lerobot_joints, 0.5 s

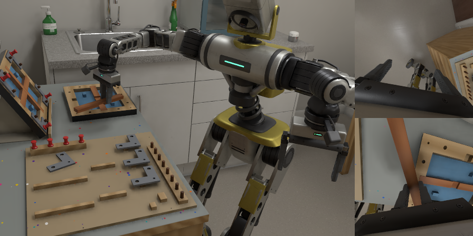R joints 114 109 -114 123 -102 93 16, 267 -470 87, 1 -8 -100, -1 -100 8, 25. L joints 111 85 -93 120 -79 104 -119, 330 369 204, 0 0 -100, 42 -91 0, 110. Torso joints 369. Base. Camera 1069 597 671, -68 -58 -45, -67 74 6
{"right_j1.pos": 114.0, "right_j2.pos": 108.6, "right_j3.pos": -114.3, "right_j4.pos": 122.6, "right_j5.pos": -101.8, "right_j6.pos": 93.4, "right_j7.pos": 15.5, "right_grip.pos": 23, "left_j1.pos": 110.5, "left_j2.pos": 85.0, "left_j3.pos": -92.8, "left_j4.pos": 119.7, "left_j5.pos": -79.4, "left_j6.pos": 104.5, "left_j7.pos": -119.0, "left_grip.pos": 100, "t1.pos": 368.6, "forward.pos": 0.0, "left.pos": 0.0, "turn_left.pos": 0.0}

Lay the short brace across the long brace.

{"right_j1.pos": 113.9, "right_j2.pos": 122.4, "right_j3.pos": -107.5, "right_j4.pos": 111.6, "right_j5.pos": -107.4, "right_j6.pos": 97.6, "right_j7.pos": 9.8, "right_grip.pos": 0, "left_j1.pos": 110.4, "left_j2.pos": 85.0, "left_j3.pos": -92.9, "left_j4.pos": 119.8, "left_j5.pos": -79.6, "left_j6.pos": 104.2, "left_j7.pos": -119.0, "left_grip.pos": 100, "t1.pos": 370.1, "forward.pos": -0.1, "left.pos": 0.0, "turn_left.pos": 0.0}
